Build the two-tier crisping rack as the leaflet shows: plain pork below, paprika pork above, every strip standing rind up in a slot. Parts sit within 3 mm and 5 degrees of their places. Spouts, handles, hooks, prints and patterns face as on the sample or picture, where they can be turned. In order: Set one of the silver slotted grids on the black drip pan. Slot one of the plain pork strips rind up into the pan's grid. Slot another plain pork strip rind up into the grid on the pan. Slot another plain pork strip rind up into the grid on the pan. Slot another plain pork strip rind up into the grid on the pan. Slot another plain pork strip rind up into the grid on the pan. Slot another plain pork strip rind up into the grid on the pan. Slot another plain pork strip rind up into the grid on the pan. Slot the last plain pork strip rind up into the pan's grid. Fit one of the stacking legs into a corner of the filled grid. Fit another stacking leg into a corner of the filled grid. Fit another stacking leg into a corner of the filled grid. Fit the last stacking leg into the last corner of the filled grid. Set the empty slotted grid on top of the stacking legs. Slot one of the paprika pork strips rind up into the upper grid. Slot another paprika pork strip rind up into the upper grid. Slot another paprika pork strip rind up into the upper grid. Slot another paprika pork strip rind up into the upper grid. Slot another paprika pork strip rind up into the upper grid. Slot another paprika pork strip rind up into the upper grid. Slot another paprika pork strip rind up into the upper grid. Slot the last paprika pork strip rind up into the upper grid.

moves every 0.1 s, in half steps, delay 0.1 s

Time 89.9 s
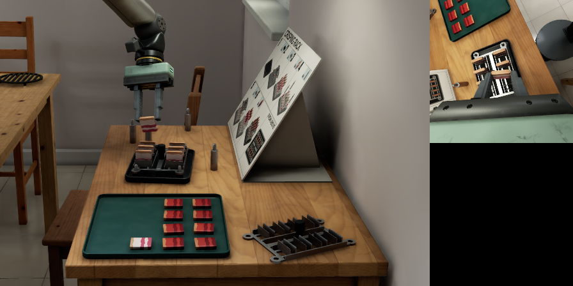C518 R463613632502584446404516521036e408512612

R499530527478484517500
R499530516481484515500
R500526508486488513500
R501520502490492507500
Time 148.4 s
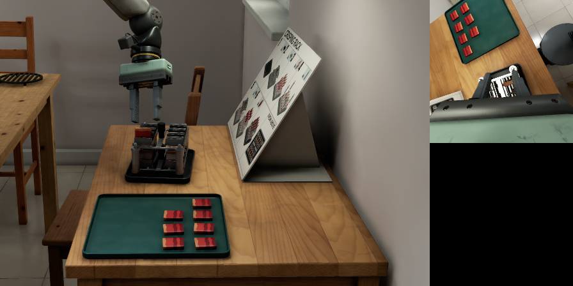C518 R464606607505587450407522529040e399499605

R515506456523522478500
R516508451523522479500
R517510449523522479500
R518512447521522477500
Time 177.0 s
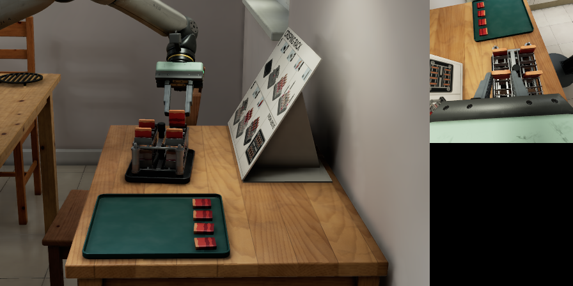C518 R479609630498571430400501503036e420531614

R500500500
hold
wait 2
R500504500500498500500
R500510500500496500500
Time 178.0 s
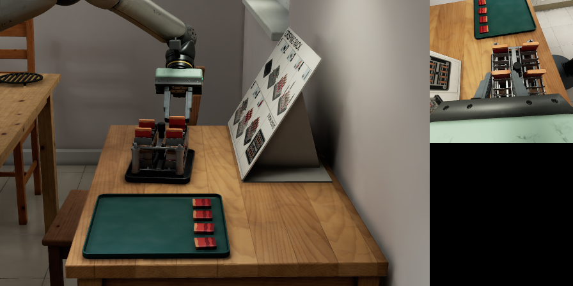C518 R479613630500571429400500501036e421532615

R500510500500500500504
hold
hold
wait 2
R500478500
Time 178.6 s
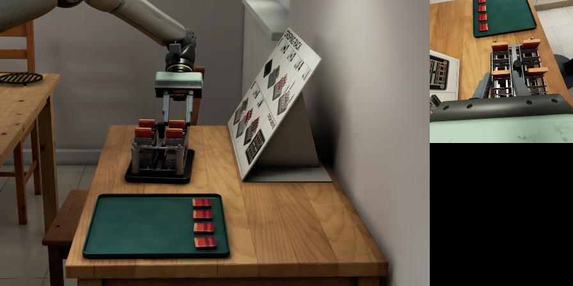C518 R479614630500571429400500501040e421534615

R501458498502502501500
R501454496512508495500e496464472
R502462494522516488500
R502468486527520485500
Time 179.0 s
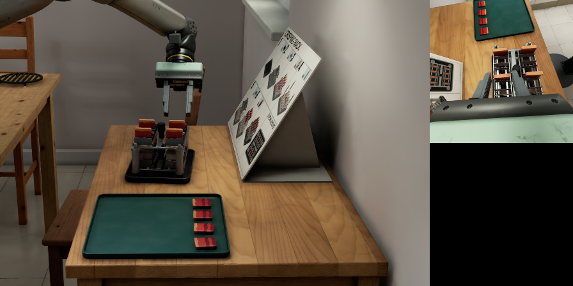C518 R480607630499573432400502503040e420529612

R503474482527520485500
R507482475527520485500
R509488469528520483500
R509494463528520483500
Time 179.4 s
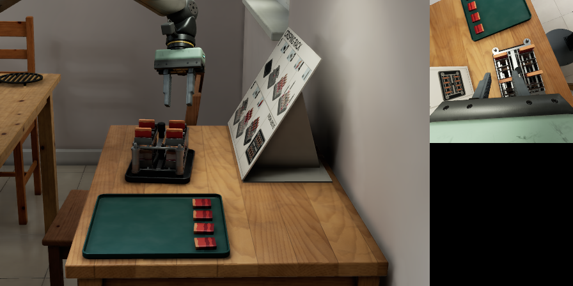C518 R480602626500586449403512520040e417517601

R510500459528522483500
R511506455528522483500
R512508451526520483500
R511512449526520483500
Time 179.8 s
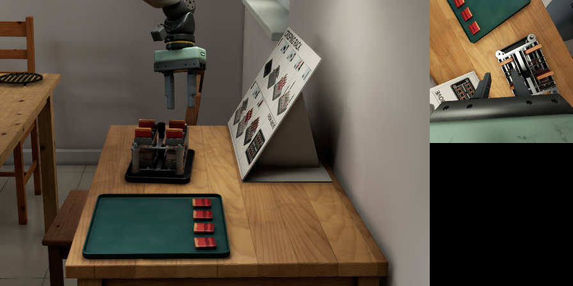C518 R483602617505594468410518539040e413508588

R511518447526520483500
R514524444526520481500
R515526442526520481500
R515526442525522480500
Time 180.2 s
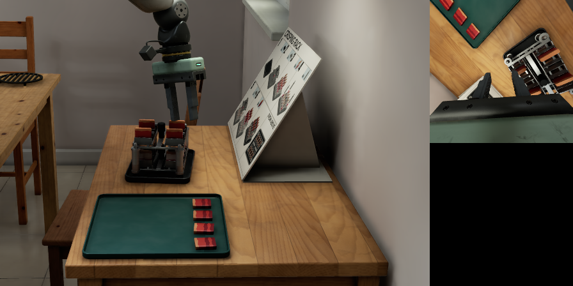C518 R485606605516598485420521556040e409501576

R515530442525522480500
R515532442522522481500e493498454
R513534441522522481500
R511536447523524479500
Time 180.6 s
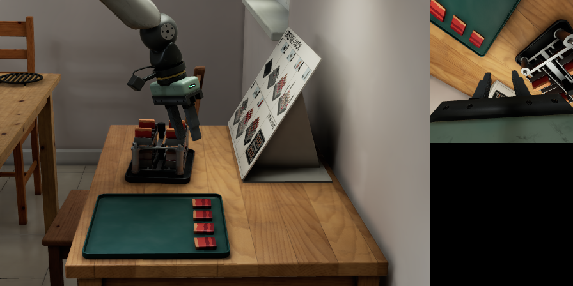C518 R488612592529596499434520573040e406500566

R513534450521524479500
R512534451520526481500
R511534453520526481500
R509534461518526480500
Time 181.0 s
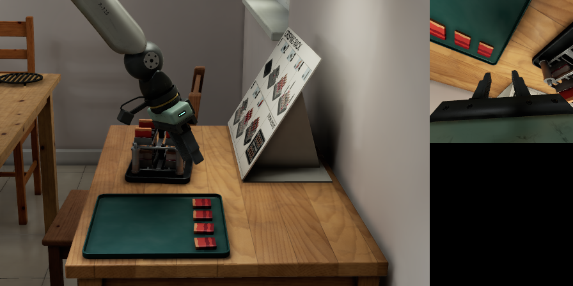C518 R491619581542590507450517585040e406501561

R510532465518528480500
R508530471518528482500
R507528475516528482500
R505522483514526481500
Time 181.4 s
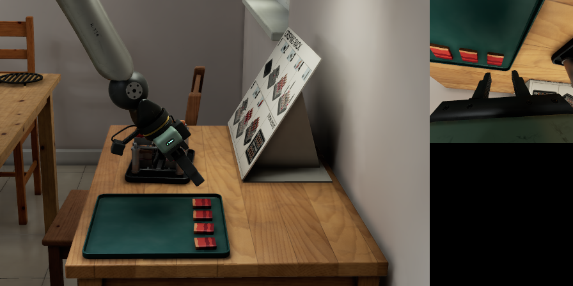C518 R493627572558581509474508596040e410504566

R503518488511524482500
R502514492508518488500
R501508498507512492500
hold
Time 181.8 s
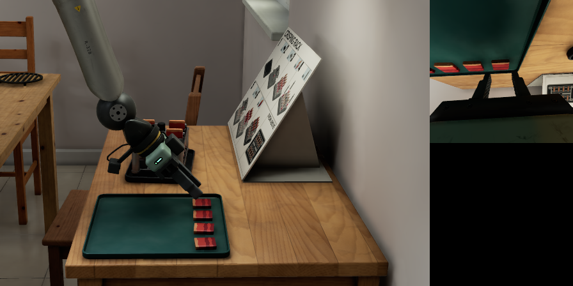C518 R494632569569572505492501600040e414508573

hold
R500502500
hold
hold
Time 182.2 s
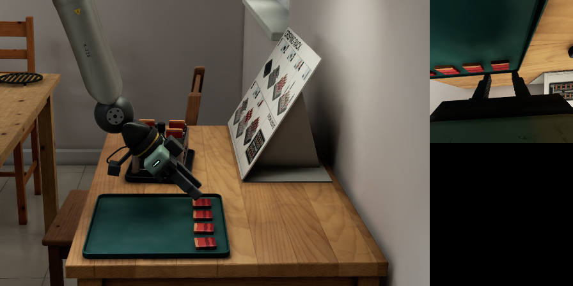C518 R494632569571571504494500600040e415508573

hold
R500510500
R501518498
R501520498
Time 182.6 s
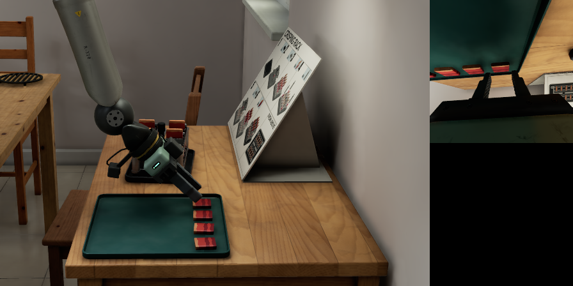C518 R494633569570571504494500600040e415509573

R500516500
R500512500
R500508500
hold
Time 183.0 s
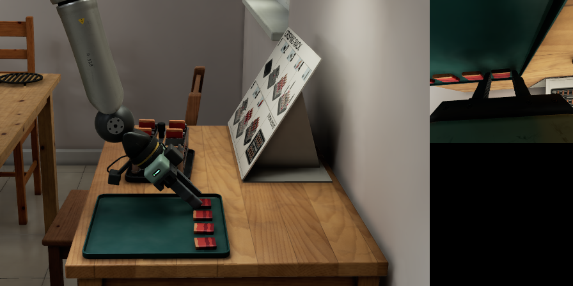C518 R494637569571571504494500600040e418512573

hold
R500500500500500500497
R500500500500500500496
hold
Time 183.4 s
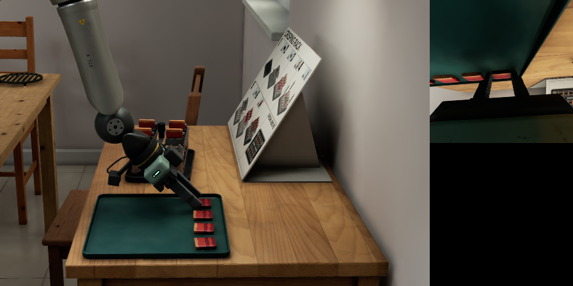C518 R494637569571571504494500600037e418512573

R500500500500500500497
hold
hold
R500500500500500500496
R500500500500500500509
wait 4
R500486500497498503500
R499472502492494506500
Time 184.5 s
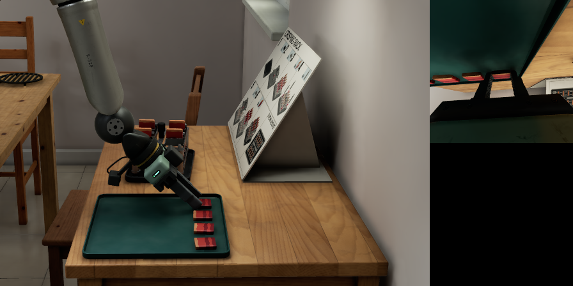C518 R494637569571571504494500600036e418512573

R498460508485490510500
R494454513478486517500
R490448520477482521500
R489448524477482521500
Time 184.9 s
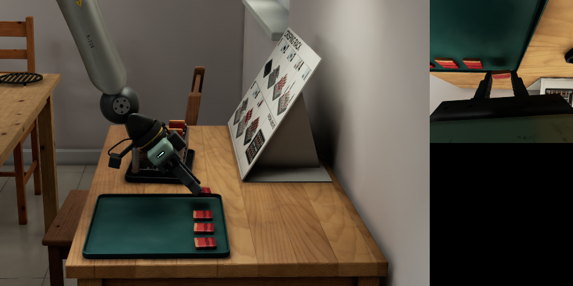C518 R493630570566575502488508599036e412505577

R487452532475482520500
R482454541475482522500
R478456546477482522500
R478458548477480521500
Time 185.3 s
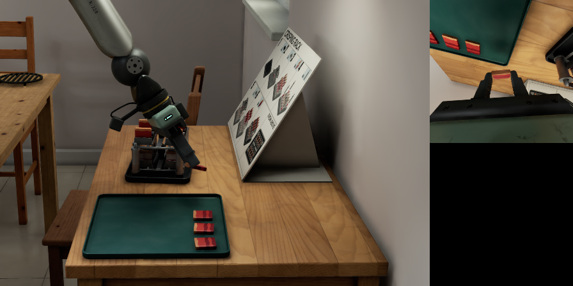C518 R491619576553585496472522593036e403497583

R477462552477480521500
R475464557479480521500
R472468561479480523500
R472470561479480523500
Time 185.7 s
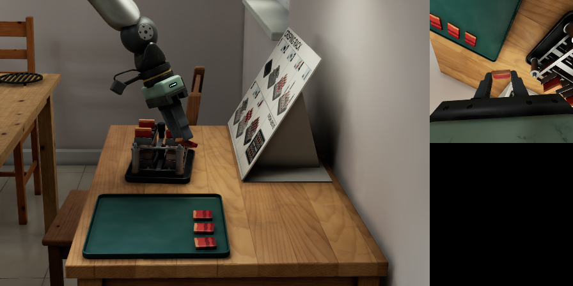C518 R485609589538591486451532581036e397493589

R471472564479480521500
R471476564479480521500
R471480564479478521500
R471484564479478521500
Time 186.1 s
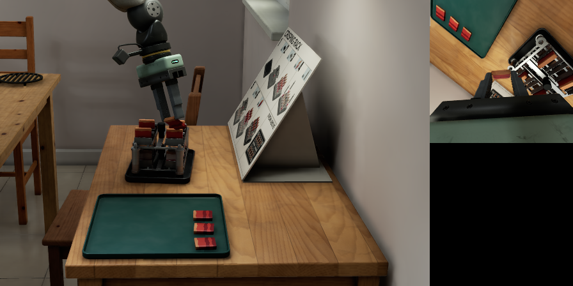C518 R478603603525594476434535567036e395493595

R471488564479478521500
R471490563479480521500
R473494559479480521500
R476498555479480523500
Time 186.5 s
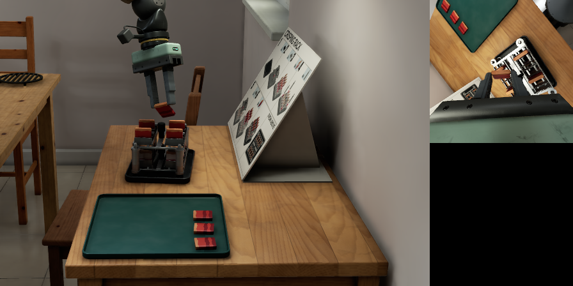C518 R473600616516593466420532551036e396496603

R476504553479480523500
R477508552479480521500
R479510544479480521500
R483514539477480521500
